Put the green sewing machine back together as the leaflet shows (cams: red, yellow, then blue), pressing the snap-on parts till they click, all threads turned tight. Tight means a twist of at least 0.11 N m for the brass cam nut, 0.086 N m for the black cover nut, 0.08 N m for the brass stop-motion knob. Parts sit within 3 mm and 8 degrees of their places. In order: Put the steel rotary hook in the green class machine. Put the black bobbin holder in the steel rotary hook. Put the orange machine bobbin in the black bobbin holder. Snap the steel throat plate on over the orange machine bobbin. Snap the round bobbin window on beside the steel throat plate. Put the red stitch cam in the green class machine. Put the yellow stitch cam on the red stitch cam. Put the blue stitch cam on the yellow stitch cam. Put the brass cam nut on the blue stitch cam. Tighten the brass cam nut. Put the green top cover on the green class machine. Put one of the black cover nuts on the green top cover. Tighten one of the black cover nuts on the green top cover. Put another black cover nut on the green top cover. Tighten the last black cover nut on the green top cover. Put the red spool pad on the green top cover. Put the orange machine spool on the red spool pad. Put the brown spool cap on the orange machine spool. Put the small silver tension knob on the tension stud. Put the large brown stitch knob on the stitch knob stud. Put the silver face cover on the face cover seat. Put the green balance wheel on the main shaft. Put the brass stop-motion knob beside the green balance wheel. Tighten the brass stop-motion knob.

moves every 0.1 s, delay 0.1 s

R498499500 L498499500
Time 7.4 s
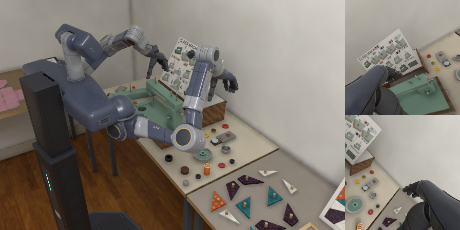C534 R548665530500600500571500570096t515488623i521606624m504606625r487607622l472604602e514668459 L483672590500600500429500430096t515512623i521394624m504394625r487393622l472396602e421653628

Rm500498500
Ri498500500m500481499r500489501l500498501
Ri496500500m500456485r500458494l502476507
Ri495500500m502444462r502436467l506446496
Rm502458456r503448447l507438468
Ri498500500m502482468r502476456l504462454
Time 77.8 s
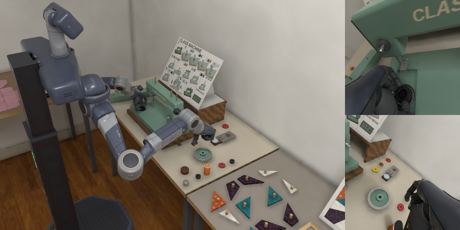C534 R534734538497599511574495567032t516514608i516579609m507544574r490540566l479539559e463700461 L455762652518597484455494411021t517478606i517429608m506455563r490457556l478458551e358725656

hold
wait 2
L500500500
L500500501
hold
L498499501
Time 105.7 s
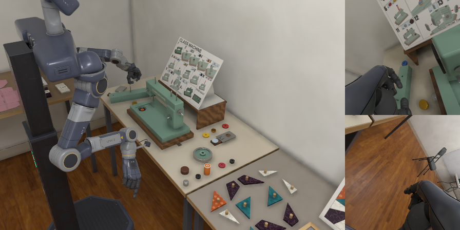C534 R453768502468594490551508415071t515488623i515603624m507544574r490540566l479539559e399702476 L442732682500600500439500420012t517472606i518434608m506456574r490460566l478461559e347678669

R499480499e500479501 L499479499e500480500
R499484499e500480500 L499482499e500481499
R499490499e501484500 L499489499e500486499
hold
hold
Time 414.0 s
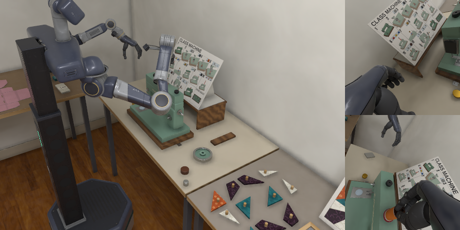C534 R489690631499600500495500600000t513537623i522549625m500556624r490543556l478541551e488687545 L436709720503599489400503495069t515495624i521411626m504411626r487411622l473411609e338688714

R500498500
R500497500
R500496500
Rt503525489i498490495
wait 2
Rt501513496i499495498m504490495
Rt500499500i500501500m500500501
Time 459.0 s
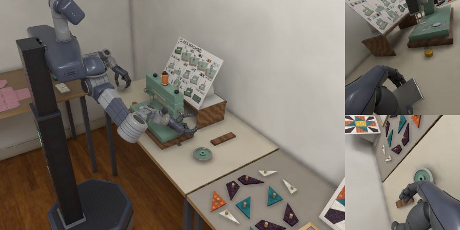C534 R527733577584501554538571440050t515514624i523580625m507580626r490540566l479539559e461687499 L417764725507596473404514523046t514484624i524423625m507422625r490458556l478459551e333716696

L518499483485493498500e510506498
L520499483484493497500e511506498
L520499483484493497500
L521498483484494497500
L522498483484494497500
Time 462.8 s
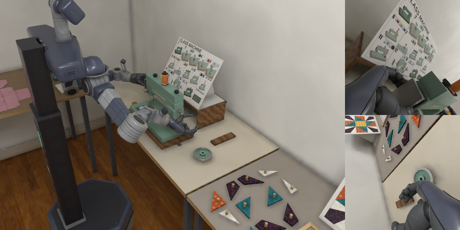C534 R527733577584501554538571440050t515514624i523580625m507580626r490540566l479539559e461687499 L464731673548506413413498451046t514484624i524423625m507422625r490457556l478459551e346736673

L499501497
L498501497
L497502498
hold
L497501498499499499500
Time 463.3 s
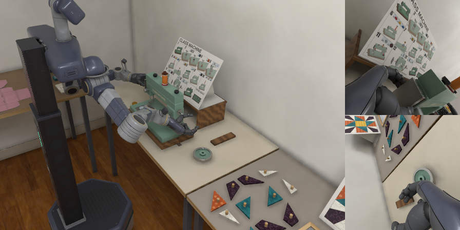C534 R527733577584501554538571440050t515514624i523580625m507580626r490540566l479539559e461687499 L464731672547507412412497453046t516484624i524422625m507422625r490457556l478459551e346736673

L498500497498497498500
L499501497498496498500t501474494i498514498e498504488
L499501497497496498500
L500500497497496498500
L501499497498497499500
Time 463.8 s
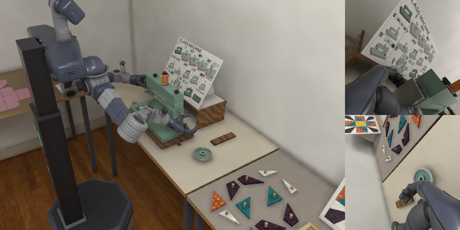C534 R527733577584501554538571440050t515514624i523580625m507580626r490540566l479539559e461687499 L464732671552502415415498448046t516484624i523422625m506423625r490457556l478459551e345738667

L501498497
L501498497
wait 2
L500499498
L499499499
L498499501
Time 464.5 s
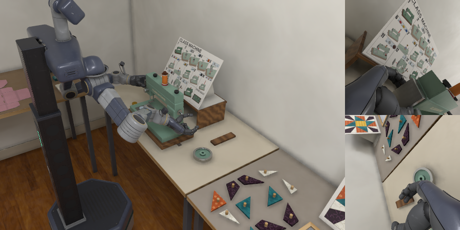C534 R527733577584501554538571440050t515514624i523580625m507580626r490540566l479539559e461687499 L464731671555500416416498445046t515484624i523423625m506423625r490457556l478459551e345739664

L497499503500500499500
L497499503
L497499503
hold
hold
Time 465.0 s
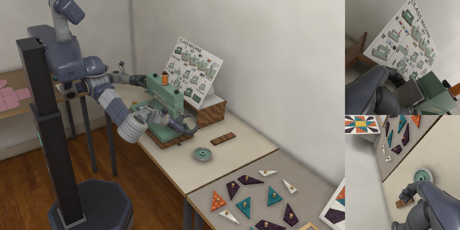C534 R527733577584501554538571440050t515514624i523580625m507580626r490540566l479539559e461687499 L464731672554500416416498446046t515484624i523423625m506423625r490457556l478459551e345739664

hold
L499499500501502501500
L500498501503504502500
L501496502504505503500t501473494m500512497
L502496502503505503500
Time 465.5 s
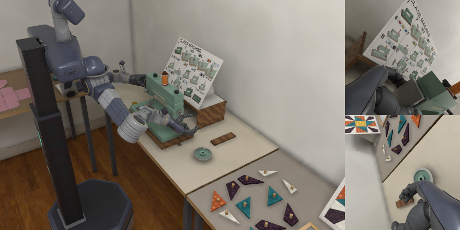C534 R527733577584501554538571440050t515514624i523580625m507580626r490540566l479539559e461687499 L464731673551503414414498449046t515484624i523423625m506423625r490457556l478459551e345737671

L502497500502504501500
L501498497
L500500497
L498502497
L497502498
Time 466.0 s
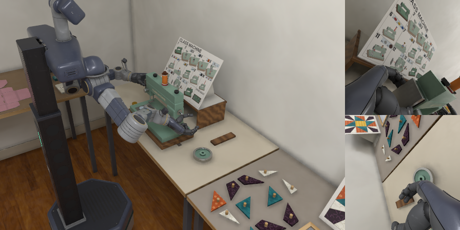C534 R527733577584501554538571440050t515514624i523580625m507580626r490540566l479539559e461687499 L465730672547506412412498453046t514484624i523423625m507422625r490457556l478459551e346736674

L497502498
L497502498
L497502498500500500500
L497502497499498499500
L497502497498497499500
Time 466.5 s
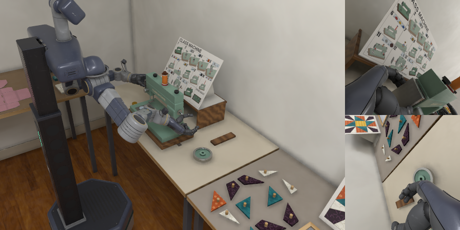C534 R527733577584501554538571440050t515514624i523580625m507580626r490540566l479539559e461687499 L464731672548506412412498452046t514483624i523422625m507422625r490457556l478459551e346736672

L497502496498496499500
L498502496497496498500e498505486
L499501497498497498500e499503491
L500500497499499499500
L500499498
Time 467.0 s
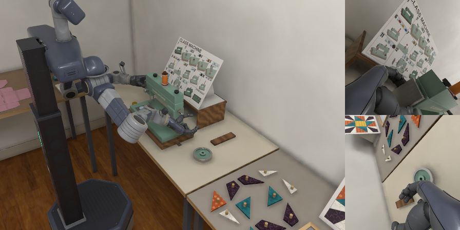C534 R527733577584501554538571440050t515514624i523580625m507580626r490540566l479539559e461687499 L464732671554500416416498446046t514483624i524422626m507421625r490457556l478459551e345739665

L500499498500500500500
hold
hold
L499499499t503470492i499518497m499517495
L500499498t505457484i498525494m499523492
L501499496t505455483i498526494m499524492
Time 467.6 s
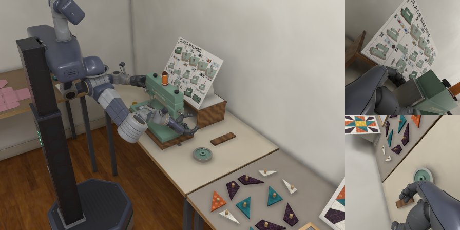C534 R527733577584501554538571440050t515514624i523580625m507580626r490540566l479539559e461687499 L465731670555500416416498445046t514483624i524422626m507422625r490457556l478459551e345739664

L502499494t506453481i498527493m499525491
L503499492
L504499490
L506499488
L506499486t506454482i497525493m499523492
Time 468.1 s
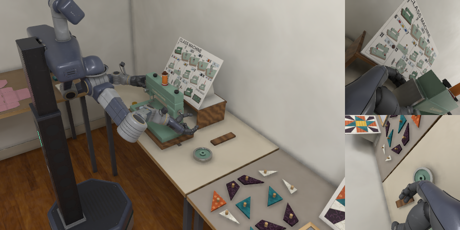C534 R527733578584501554538571440050t515514624i523580625m507580626r490540566l479539559e461687499 L465731670555500417417498445045t514483624i524423625m507423625r490457556l478459551e345739664

L506499485t505455483i497524494m499522493
L506499485
L506499485t505456484i498523495m499521494
hold
hold
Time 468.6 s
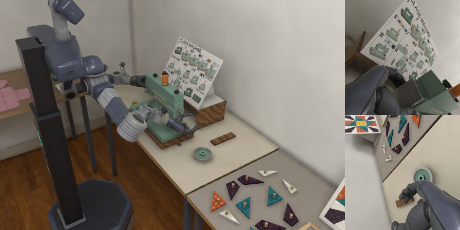C534 R527733578584501554538571440050t515514624i523580625m507580626r490540566l479539559e461687499 L466731670556500417417498444045t514485624i524425625m507424624r490457556l478459551e346739664

hold
L504499487
L503499488
L501499492
L499499495t505456485i498521495m498520494
L497499498
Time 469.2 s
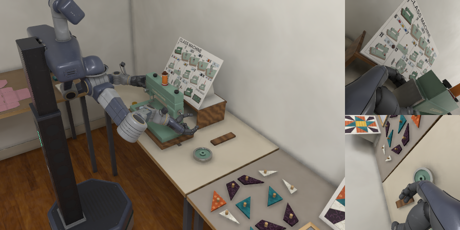C534 R527733577584501554538571440050t515514624i523580625m507580626r490540566l479539559e461687499 L466731670555500417417498445045t514484624i524424625m507424624r490457556l478459551e346739664

L496499500500501500500
L496499501t505458486
hold
L496499501t505459487
Lm500520494
hold
Lt504461488i497521495
Lt503470493i498516497m499515496
